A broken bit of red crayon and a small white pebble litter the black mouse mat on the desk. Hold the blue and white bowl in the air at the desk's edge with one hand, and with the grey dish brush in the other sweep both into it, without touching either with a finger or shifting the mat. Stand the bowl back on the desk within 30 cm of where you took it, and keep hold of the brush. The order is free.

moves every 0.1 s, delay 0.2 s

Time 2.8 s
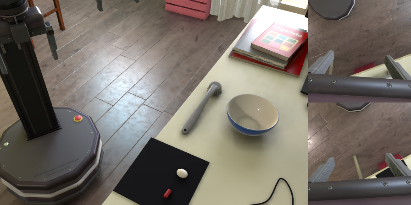C543 R422610403500600500588500548110e341575438 L469606474500600500588500548110e487502536

R498499501 L499499501
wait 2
R499500500 L500500500499500501500
L501500498499499501500
L502501497499499502500e501497498
L503501496498499503500e499503502
L504502495497498503500e498506504
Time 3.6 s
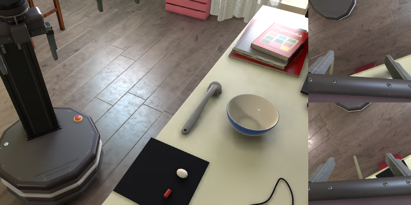C543 R422610403500600500588500548110e341575438 L469607473499600499587502549110e487502537

L505502494497499503500e498506503
L505503493496499504500e498506504
L505503490495499505500e498508503
L505503489495499506500e498508504
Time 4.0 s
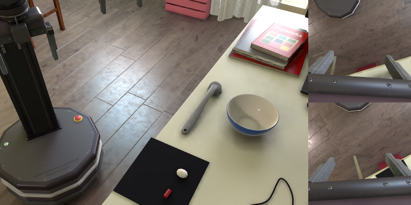C543 R422610403500600500588500548110e341575438 L472608470494600496586507550110e486505538

Re502501499 L504503486494499506500e498511503
L504503483493500506500e498512502
L505504480491501506500e498516501
L503504479491502506500e498519500
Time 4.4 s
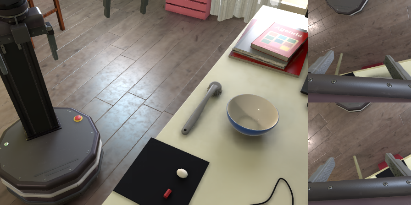C543 R422610403500600500588500548110e341575438 L474610465486598488584518551110e485508540

L503503477491503507500e499519497
L503502473489503506500e500518494
L502502471488504506500e500518492
L501500469488505505500e501518489
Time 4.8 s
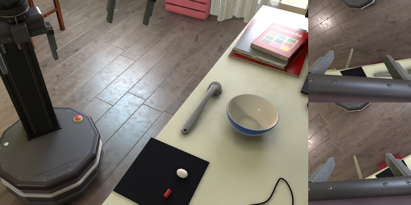C543 R422610403500600500588500548110e341575438 L477612455475594475583534544110e485515539

L502498466487506504500e502517485
L501497465487507504500e503516482
L502495464487508503500e503514480
L502494463486509501500e504512477
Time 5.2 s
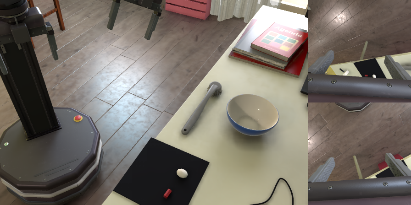C543 R422610403500600500588500548110e341575438 L479613441465585461583548530110e485522535

L502492463486509500500e504510475
L502492465488510499500e504506473
L503493469489511497500e505503471
L505496474491511495500e504500472
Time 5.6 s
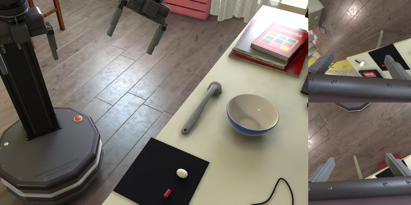C543 R422610403500600500588500548110e341575438 L480610424457575450584554508110e487527525

L506500481495512493500e504498469
L508504489499513491500e504495468
L512508496502513489500e503492469
L517509502504513488500e502489469
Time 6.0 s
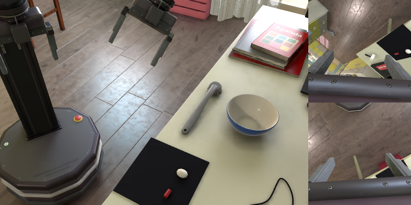C543 R422610403500600500588500548110e341575438 L483609412452571448587548486110e489527513

L522508508506513487500e502485469
L527504512508512486500e501485471
L532499513509511486500e498484473
L534494514508510486500e500482474
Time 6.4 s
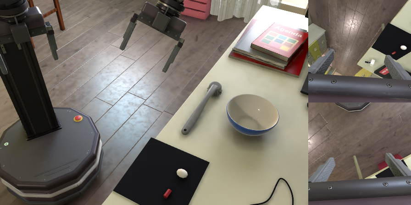C543 R422610403500600500588500548110e341575438 L491613413456582462589534470110e491522501

L536488514508509486500e499481476
L537483514508508487500e497481477
L537479513507507487500e496482479
L536477513507506488500e496483481
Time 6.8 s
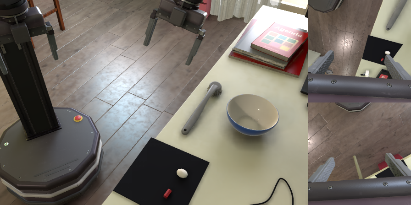C543 R422610403500600500588500548110e341575438 L507611419470593479589519459110e491514491

L533476512506505489500e495484482
L529475511506504490500e494487485
L525475510505504491500e495488487
L521477509504503493500e496489488
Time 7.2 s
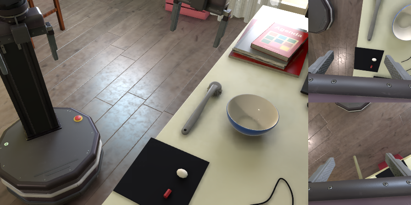C543 R422610403500600500588500548110e341575438 L524602424486599491587508452110e490505486

L517480508503502494500
L513485507503501495500
L508489504502501497500
L502493502501500498500
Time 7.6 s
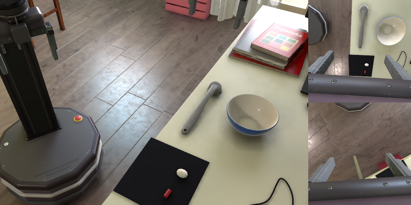C543 R422610403500600500588500548110e341575438 L535592428497600498585502448110e489499483

L499497502
hold
hold
hold
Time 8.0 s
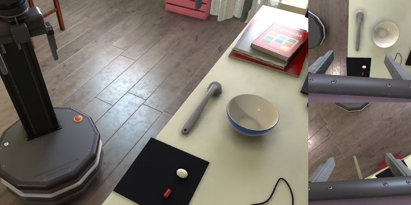C543 R422610403500600500588500548110e341575438 L537589429500600500585500448110e488498482

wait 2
L496499501
L495498502
hold
L497498502
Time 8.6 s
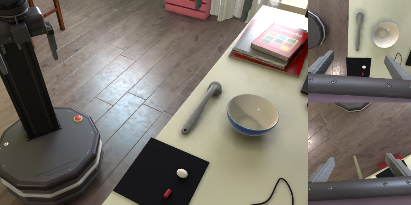C543 R422610403500600500588500548110e341575438 L537589429500600500585500448110e488498482

hold
hold
hold
R498501500 L497501501
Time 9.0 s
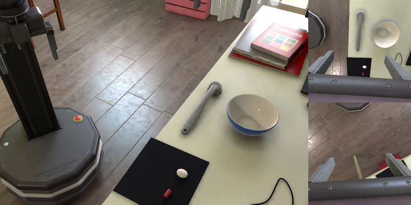C543 R422610403500600500588500548110e341575438 L537589429500600500585500448110e489498483

R498505501e503505499 L497505501e498508494
R498511501e503511499 L498510501e498513494
R499515500e503516499 L498514501e498518495
R499518500e503518499 L498518501e498521495
R499522500e503520500 L498522501e498524495
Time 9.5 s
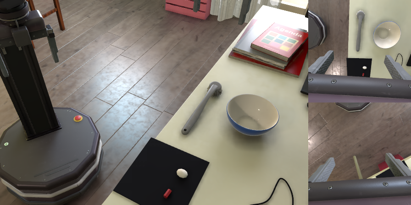C543 R421613403500600500588500548110e340578438 L537592429500600500585500448110e488500483

R499526500e502520501 L497525501e498526494
R498523501e502520500 L497522501e498525495
R498520501e502520500 L498520501e498524495
R498520501e503520499 L498519502e498523495
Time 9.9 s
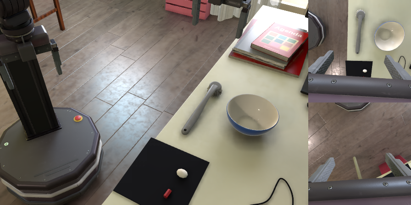C543 R422624403500600500588500548110e341587439 L537602429500600500585500448110e488510483

R499520501e503520499 L498520501e498523495
R499520500e503520499 L498519501e498523495
R498521500e503520499 L498520501e498524495
R498519501e502520499 L498519501e499523495
